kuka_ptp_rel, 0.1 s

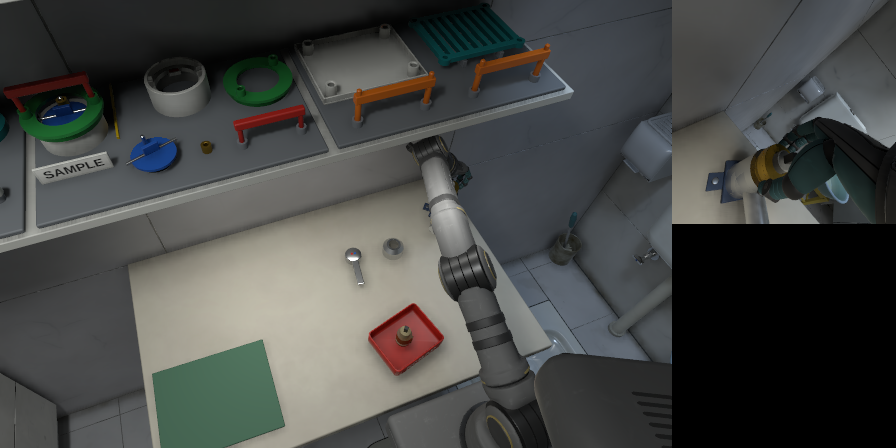R joints -5 61 -35 42 -5 70 75, 629 -182 111, 0 0 -100, 10 -100 0, 47, tips 14 8 105, 18 68 105, 3 67 106. Torso joints 507. Base. Camera -10 374 1053, 54 -21 -81, -34 -94 1

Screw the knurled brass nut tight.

PTP_REL {A1 1.33, A2 -4.10, A3 2.97, A4 5.89, A5 -0.22, A6 -7.52, A7 -9.34}
GRIP(55.4)
SET_thumb({thumb_x -0.5, thumb_y 1.3, thumb_z 0.0})
